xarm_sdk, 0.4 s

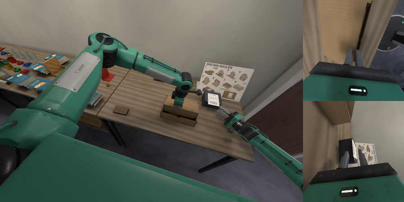R 684 -306 81, 74 67 -8, 6 5 100, 30. L 576 -13 148, 4 1 -100, -100 3 -4, 11. Base. Camera 130 19 705, 61 19 -77, 29 -96 0
right.set_servo_cartesian([683.8, -306.4, 81.1, 94.4, -0.2, 132.4])
right.set_gripper_position(235)
left.set_servo_cartesian([575.8, -12.9, 147.7, -177.9, 0.6, -91.7])
left.set_gripper_position(84)
base.move(0.0, 0.0, 0.0)

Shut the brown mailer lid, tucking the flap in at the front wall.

right.set_servo_cartesian([683.5, -306.1, 81.0, 94.6, -0.1, 132.2])
left.set_servo_cartesian([577.2, -13.9, 147.2, -178.6, 0.4, -92.0])
left.set_gripper_position(0)
base.move(0.0, -0.1, 0.0)
